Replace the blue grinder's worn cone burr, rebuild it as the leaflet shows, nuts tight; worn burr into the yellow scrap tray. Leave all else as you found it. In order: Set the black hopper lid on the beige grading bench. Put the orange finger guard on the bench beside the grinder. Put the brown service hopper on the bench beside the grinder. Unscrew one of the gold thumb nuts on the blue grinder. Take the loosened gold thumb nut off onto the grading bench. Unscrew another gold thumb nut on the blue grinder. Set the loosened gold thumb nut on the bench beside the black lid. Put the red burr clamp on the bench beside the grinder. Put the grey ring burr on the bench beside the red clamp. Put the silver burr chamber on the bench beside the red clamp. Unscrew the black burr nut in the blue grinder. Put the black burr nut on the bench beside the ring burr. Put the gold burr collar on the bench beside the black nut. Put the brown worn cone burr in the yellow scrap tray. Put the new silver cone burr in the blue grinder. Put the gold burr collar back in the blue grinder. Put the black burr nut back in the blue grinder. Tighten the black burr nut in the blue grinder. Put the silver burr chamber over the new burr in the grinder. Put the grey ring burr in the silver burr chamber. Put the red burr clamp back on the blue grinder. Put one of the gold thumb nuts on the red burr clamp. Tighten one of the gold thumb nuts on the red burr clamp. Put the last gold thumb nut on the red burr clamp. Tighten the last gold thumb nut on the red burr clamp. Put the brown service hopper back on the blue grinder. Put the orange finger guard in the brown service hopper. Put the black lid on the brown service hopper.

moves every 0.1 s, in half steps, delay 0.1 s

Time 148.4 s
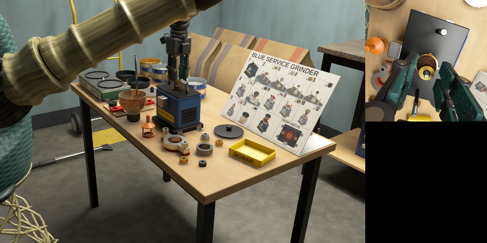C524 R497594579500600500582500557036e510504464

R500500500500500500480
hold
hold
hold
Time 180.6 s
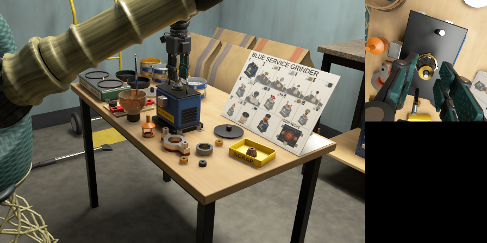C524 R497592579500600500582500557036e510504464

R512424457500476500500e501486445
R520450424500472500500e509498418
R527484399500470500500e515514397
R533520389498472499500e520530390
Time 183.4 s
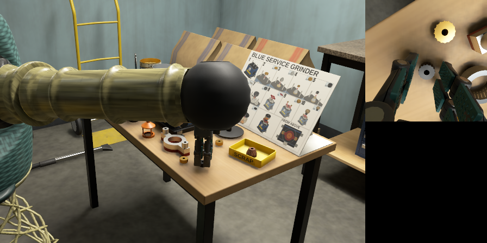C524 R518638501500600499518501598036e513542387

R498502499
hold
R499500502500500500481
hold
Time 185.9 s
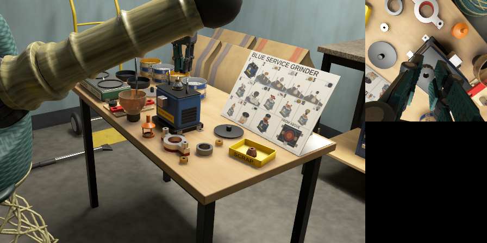C524 R500579564500600499409501542020e515510443

R475496578502434501500e495508575
R487510546502448501500e501516543
R496516518502464501500e506518519
R499512504502480501500
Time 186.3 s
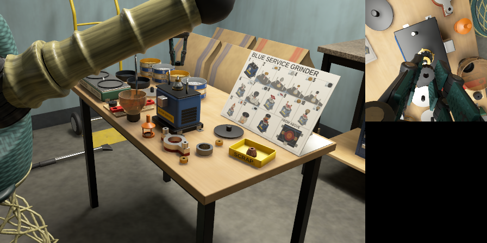C524 R496579579500600500400500500020e514511460

hold
hold
hold
R502514501
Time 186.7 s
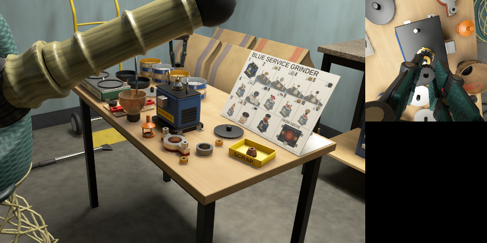C524 R496580579500600500400500494020e514513460

R502530501
R500538500
R500536500
R498528499
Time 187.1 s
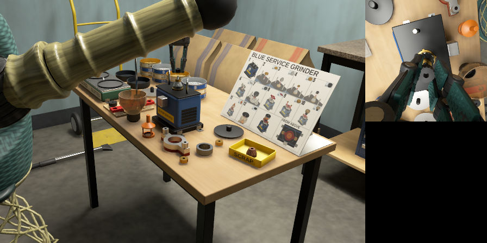C524 R497586579500600500400500494020e515514461

R498520499e504512500
R500516500e504512501
R500514500e504510501
R498510499
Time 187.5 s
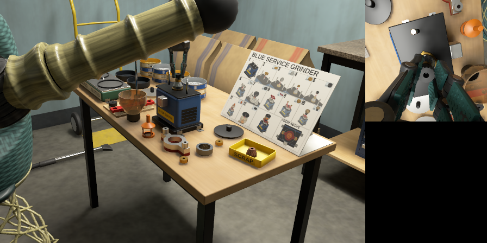C524 R497591579500600501400500495020e516517461

hold
hold
R498504499500528500500
R498504499500560500500e493484502
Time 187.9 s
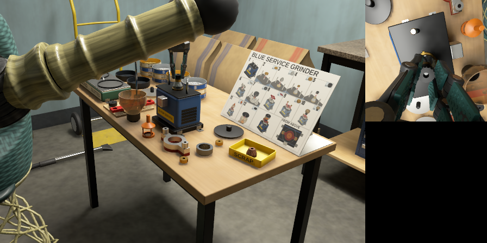C524 R497591579500600501400500497020e516517461

R498504499498582499500
R498504499498596499500e490478505
R498504499500604500500
R498504499500608500500e486470503
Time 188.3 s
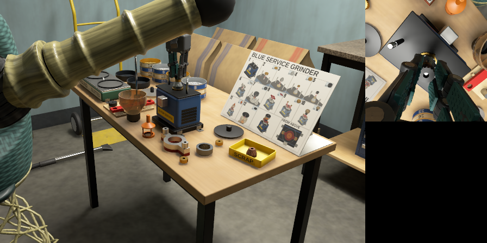C524 R497591579500600500418500557020e514513462

R498504499500610500500
R498504499500608500500e484470509
R498504499500608500500
R498504499499610502500e480466507
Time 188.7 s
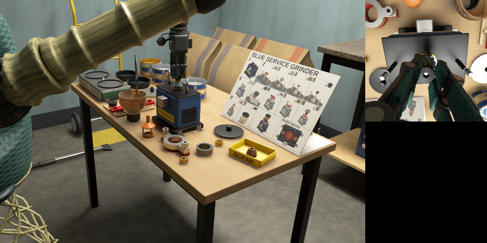C524 R497591579500600500485500599020e511506463

R498504499500608500500
R498504499500608500500e477464511
R498504499498610499500
R500504500499610502500e474462514
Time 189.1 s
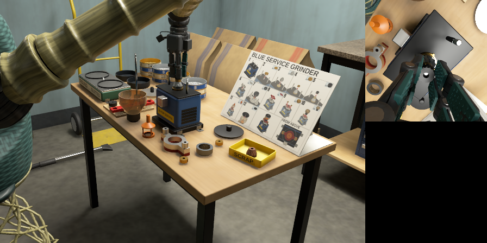C524 R497591579500600500561500579020e506498465

R500504500500608500500e474464514
R500504500498612499500
R500506500498612499500e461454519
R498506499498614499500
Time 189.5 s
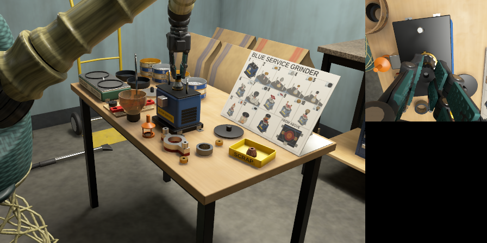C524 R497591579500600500600500508020e499489468

R500506500500614500500e455454524
R500506500500614500500
R500506500498614499500e448454532
R500506500498612499500
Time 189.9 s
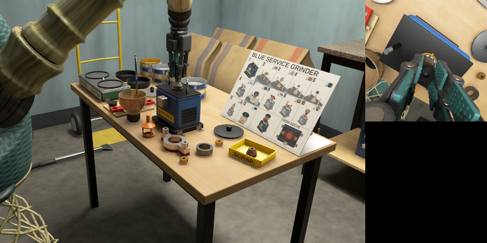C524 R497591579499600501572501430020e490479472

R500506500498614499500
R500506500498614499500e433456543
R500508500498614499500
R500508500498614499500e426464549
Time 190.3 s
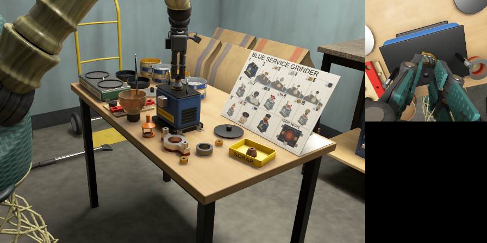C524 R497591579499600501495501400020e477469480

R500508500498614499500e423468552
R500508500498614499500e419472555
R500508500498614499500e416476558
R500508500496614499500e415482562
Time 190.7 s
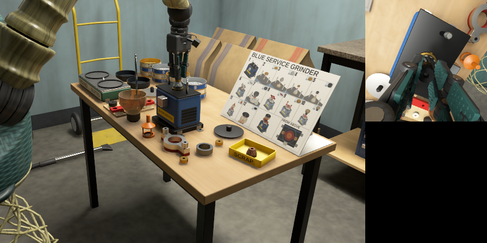C524 R497591579499600501421500439020e461462489

R500508500496612499500e416490565
R500508500496614499500e416494565
R501508498497606497500e421500562
R501510498497588497500
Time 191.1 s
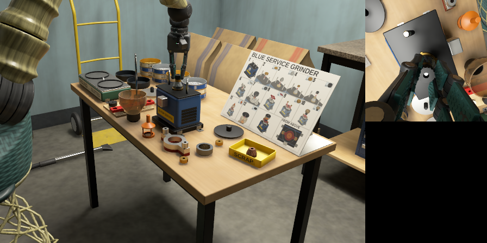C524 R497591579499600501402499519020e444458501

R501508498498564499500
R502508501498532499500
R501508498498498499511
R501508498498464499500
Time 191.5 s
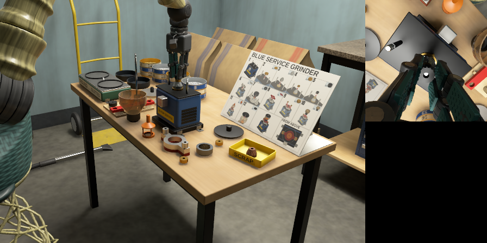C524 R497591579500600500415500553020e434459509

R502508501500434500500e546500468
R499500502500408500500e566498450
R498496499500394500500
R500498500502388501500
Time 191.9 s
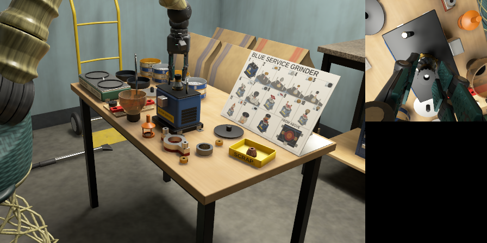C524 R497592579500600500400500502031e443459503

R499500502502386501500e584512442
R500500500500386500500
R501498498500388500500e582524447
R497498501499388502500
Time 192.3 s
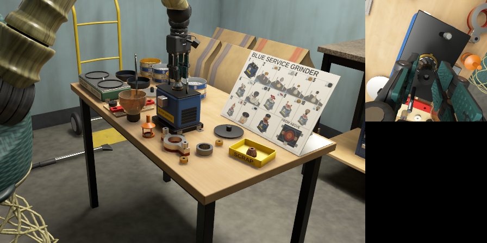C524 R497592579501600500434501425031e459461491

R497498501499388502500e578536450
R500502500500388500500
R500500500502388501500e572544456
R498498499499388502500
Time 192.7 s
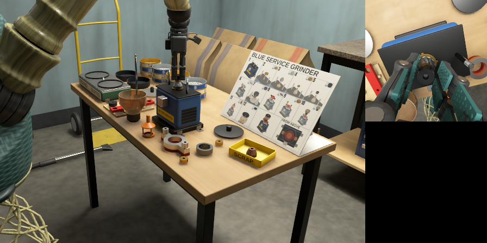C524 R497592579500600500512500401031e476468481

R500500500499386502500e565550464
R499500502500388500500
R498500499500388500500e555550472
R498498499500388500500
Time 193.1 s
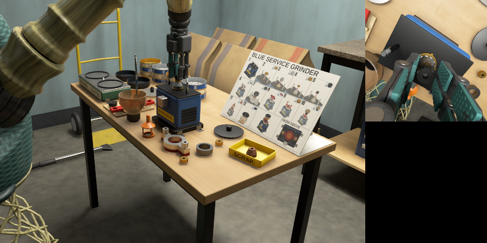C524 R497591579500600500583500444031e489478473

R500500500500386500500e549552478
R499502502500388500500
R497502501499390502500e538548484
R498498499499390502500
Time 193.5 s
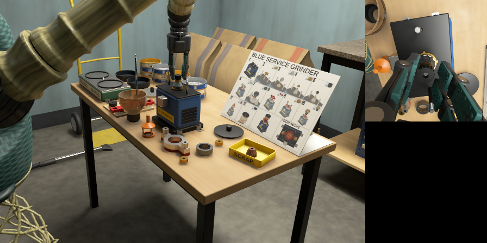C524 R497592579500600500597500525031e499489468

R498498499500390500500e531544486
R500500500500394500500
R497502501500394500500e527540491
R499500502500392500500
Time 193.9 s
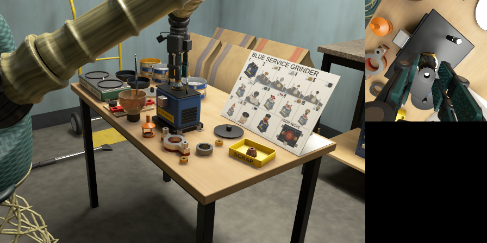C524 R497591579500600499548500588031e506498465

R498500499500392500500e522538493
R498500499500392500500
R500500500500394500500e518536492
R498500499500396500500
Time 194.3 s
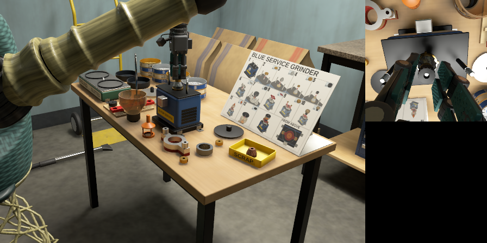C524 R497591579500600500469500595031e511506463

R500500500500396500500e515530495
R500498500500396500500
R499498502500398500500e514530497
R497500501498406499500
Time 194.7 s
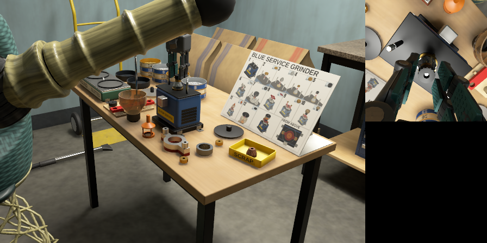C524 R497591579500600500411500545031e514513462

R498502499500418500500e509524499
R498500499500444500500
R500500500500476500500
R499498502
